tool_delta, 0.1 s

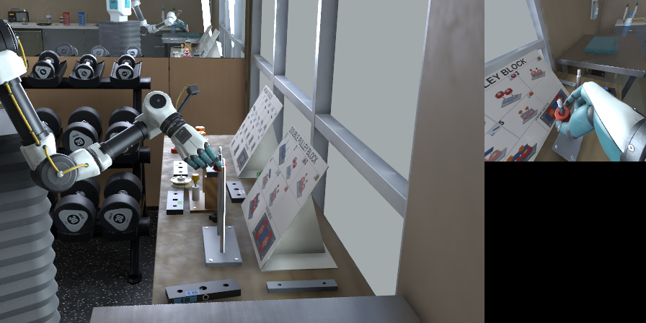R -50 450 1411, 65 74 20, 29 0 -96, 17, tips 14 24 124, 15 66 125, 6 45 63, -10 43 56, -22 42 51. Base. Camera 661, 1 30 95, 100 -2 0

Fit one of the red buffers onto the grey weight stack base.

R470500532500500500485t501517496i503483495m500499500r500500500l501500500 B500500500
